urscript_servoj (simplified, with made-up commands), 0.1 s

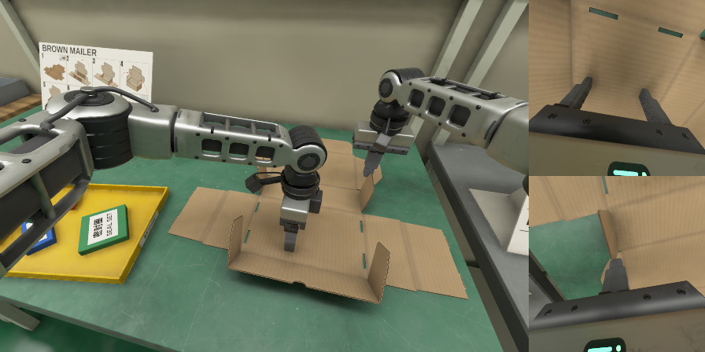R joints 87 11 -95 38 93 -85 29, 608 -145 67, 0 0 -100, 3 100 0, 0. L joints 85 15 -101 87 86 -78 -20, 442 18 15, 0 0 -100, 100 -4 0, 84. Torso joints 361. Base. Head 11 41. Camera 121 17 442, 74 15 -66, 20 -98 0
right: servoj([1.5271, 0.1844, -1.6567, 0.6551, 1.6217, -1.4853, 0.5038])
right: rq_move(255)
left: servoj([1.4887, 0.2593, -1.7663, 1.5168, 1.5015, -1.3538, -0.3422])
left: rq_move(60)
set_torso([0.361])
set_base([0.000, 0.000, 0.0000])
set_head([0.2007, 0.7216])

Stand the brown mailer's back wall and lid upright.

right: servoj([1.5534, 0.2986, -1.6799, 0.9034, 1.6100, -1.4496, 0.6386])
left: servoj([1.4775, 0.2571, -1.7757, 1.5128, 1.4897, -1.3405, -0.3367])
set_torso([0.359])
set_base([0.000, 0.000, -0.0002])
